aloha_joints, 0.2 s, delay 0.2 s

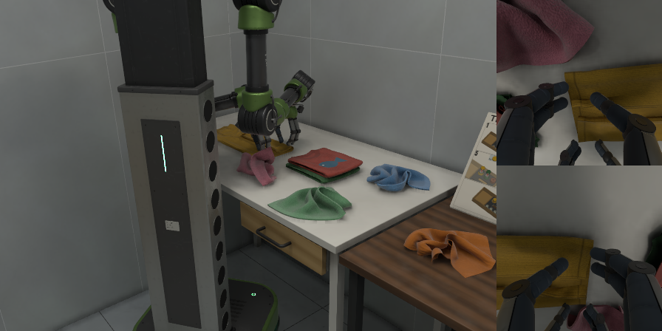R joints 11 -10 112 37 -95 115, 389 -215 823, -14 1 -99, -46 -88 5, 29, tips 0 -23 145, 12 23 146, -12 23 147. L joints -69 5 96 -39 -106 -75, 291 -147 822, 5 -12 -99, 74 68 -5, 28, tips 0 23 146, 12 -22 147, -12 -22 146. Torso joints 649. Base. Camera -1365 -681 1479, 87 31 -38, 32 -95 -5
[-1.210, 0.088, 1.669, -0.674, -1.853, -1.303, 0.23, 0.000, 0.023, 0.146, 0.012, -0.022, 0.147, -0.012, -0.022, 0.146, 0.190, -0.182, 1.961, 0.652, -1.656, 2.013, 0.23, 0.000, -0.023, 0.145, 0.012, 0.023, 0.146, -0.012, 0.023, 0.147, 0.649, 0.000, 0.000, 0.000]

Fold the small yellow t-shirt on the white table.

[-1.211, 0.084, 1.612, -0.664, -1.804, -1.262, 0.22, 0.000, 0.024, 0.145, 0.012, -0.022, 0.147, -0.012, -0.022, 0.146, 0.191, -0.186, 1.900, 0.650, -1.606, 1.972, 0.23, 0.000, -0.023, 0.145, 0.012, 0.022, 0.147, -0.012, 0.023, 0.147, 0.649, 0.000, 0.000, 0.001]
